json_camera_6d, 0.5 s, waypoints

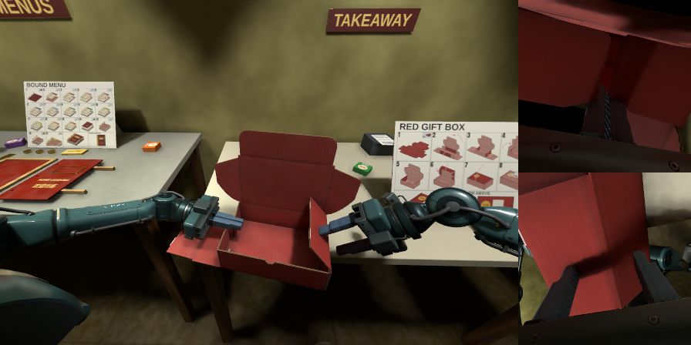R 166 152 425, -72 45 53, 66 70 30, 62. L -55 133 492, 97 20 -13, 22 -55 80, 3. Base. Head 17 34. Camera 453, 0 -83 -56
{"right": {"position": [0.166, 0.152, 0.425], "rotation": [0.231, -0.557, 0.797, 0.655, 0.695, 0.295], "gripper": 0.062}, "left": {"position": [-0.055, 0.133, 0.492], "rotation": [-0.086, 0.809, 0.582, 0.219, -0.554, 0.803], "gripper": 0.003}, "base": [0.000, 0.000, 0.000], "head": [0.293, 0.591]}

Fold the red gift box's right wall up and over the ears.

{"right": {"position": [0.147, 0.156, 0.432], "rotation": [0.229, -0.552, 0.802, 0.787, 0.590, 0.182], "gripper": 0.062}, "left": {"position": [-0.055, 0.137, 0.495], "rotation": [-0.091, 0.810, 0.579, 0.216, -0.551, 0.806], "gripper": 0.007}, "base": [0.000, 0.000, 0.000], "head": [0.293, 0.591]}
